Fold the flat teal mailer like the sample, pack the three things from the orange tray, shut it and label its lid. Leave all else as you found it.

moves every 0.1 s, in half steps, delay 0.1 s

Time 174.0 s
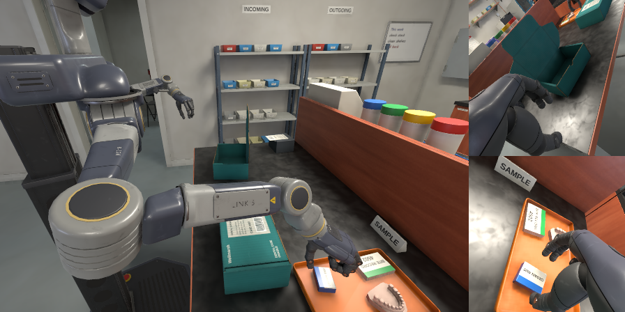C526 R555616330500600500599500490060t515509624i524584625m507584625r490541566l479539560e461549296 L434579538520597484424526560046t515484624i524423626m506423625r490459566l479461559e345550520

R498534499e502520505
R497532501e502518505
R498518499e500514504
hold
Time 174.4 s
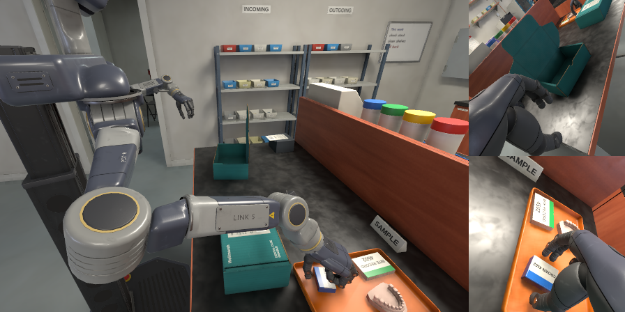C526 R555624330500600500599500490060t515509624i524584625m507584625r490541566l479539560e461553297 L434579538520597484424526560046t515484624i524423626m506423625r490459566l479461559e345550520

hold
hold
Rt500506500i500496500m500496500
Rt500507500i500495500m500495500
Ri500495500m500495500
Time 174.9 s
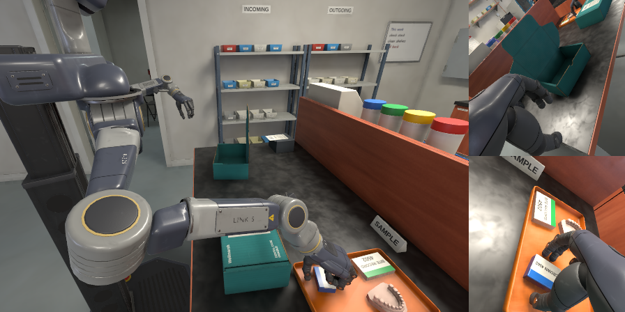C526 R555625330500600500599500490058t515510624i524583625m507583625r490541566l479539560e461554297 L434579538520597484424526560046t515484624i524423626m506423625r490459566l479461559e345550520

Rt500504500i500495500m500495500
Rt500504500i500495500m500495500
Ri500495500m500495500
Rt500504500i500495500m500495500
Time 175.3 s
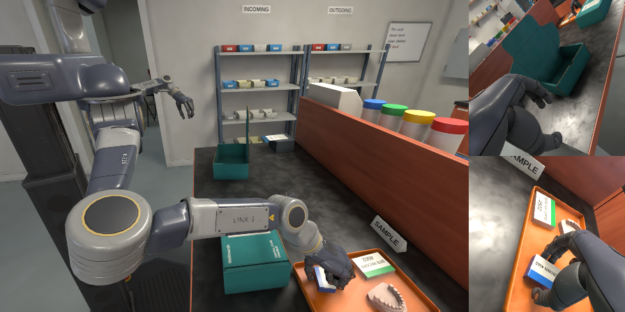C526 R555625330500600500599500490044t515517624i524576625m507576625r490541566l479539560e461554297 L434579538520597484424526560046t515484624i524423626m506423625r490459566l479461559e345550520

Rt500504500i500495500m500495500
Rt500504500i500495500m500495500
Rt500502500i500499500m500499500
Rt501507499i499498500m500498499r500500499l500500499
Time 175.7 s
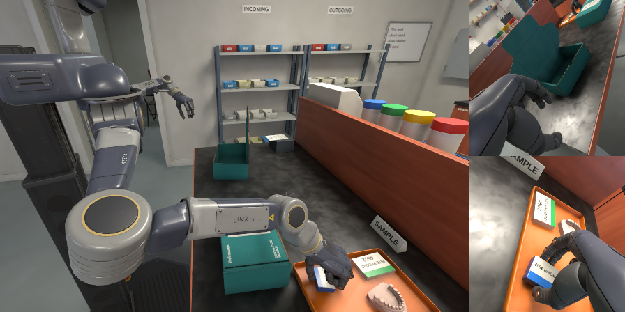C526 R555625330500600500599500490037t515519625i524571626m507571626r490541566l479539560e461554297 L434579538520597484424526560046t515484624i524423626m506423625r490459566l479461559e345550520

Rt501511498i499497499m499496498r500500497l501500497
Rt501512498i499495499
Rt501513497i499493498m500493498r500500497l501501497
Rr500500497l501500497
Rt500512498l500500498
